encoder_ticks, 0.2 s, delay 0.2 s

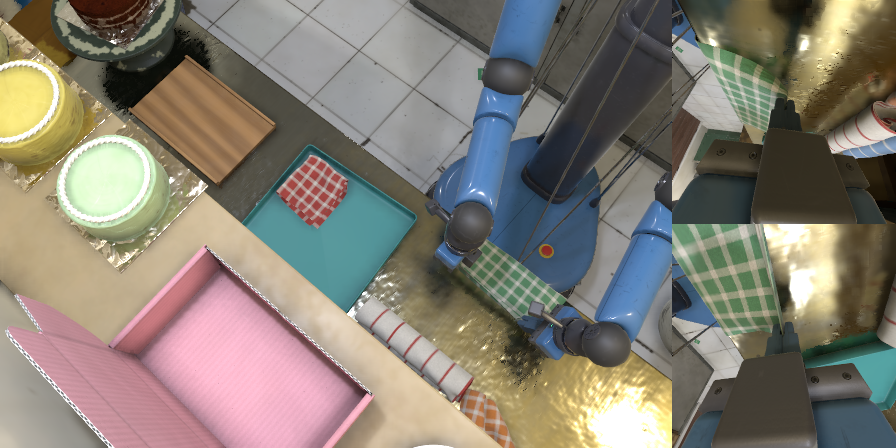R joints -26 16 81 -1 -94 -64, 499 -16 877, 5 0 -100, 100 0 5, 4. L joints 9 11 84 26 -99 83, 499 188 881, 0 -44 -90, 100 0 0, 2. Torso joints 776. Base. Camera 863 78 2078, -20 -26 -94, -69 73 -5
1750,2228,2967,2032,978,1320,4,2156,2172,3007,2342,925,2997,2,776,0,0,2048

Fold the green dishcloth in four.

1775,2300,2892,2026,997,1295,0,2145,2249,2934,2341,942,3004,4,776,0,0,2048
